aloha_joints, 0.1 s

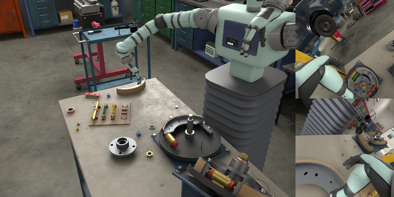R joints 14 80 -38 69 155 -89 -90, 311 -520 76, 0 1 -100, 2 100 1, 68, tips 12 -1 104, 20 79 105, 5 79 105. L joints 101 86 -60 108 126 -107 81, 444 278 529, 0 1 -100, -100 0 0, 81, tips 13 10 103, 18 -89 104, 3 -90 105. Torso joints 364. Base. Camera 1151 668 814, -53 -68 -51, -77 63 -3
[1.762, 1.498, -1.039, 1.878, 2.203, -1.872, 1.415, 1.00, 0.013, 0.010, 0.103, 0.018, -0.089, 0.104, 0.003, -0.090, 0.105, 0.243, 1.403, -0.667, 1.204, 2.701, -1.557, -1.569, 0.84, 0.012, -0.001, 0.104, 0.020, 0.079, 0.105, 0.005, 0.079, 0.105, 0.364, 0.000, 0.000, 0.000]

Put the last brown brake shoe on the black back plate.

[1.760, 1.499, -1.039, 1.880, 2.201, -1.870, 1.415, 1.00, 0.013, 0.010, 0.103, 0.018, -0.089, 0.104, 0.003, -0.090, 0.105, 0.246, 1.383, -0.669, 1.192, 2.678, -1.549, -1.572, 0.85, 0.012, -0.001, 0.104, 0.020, 0.080, 0.105, 0.005, 0.080, 0.105, 0.365, 0.000, 0.000, 0.000]
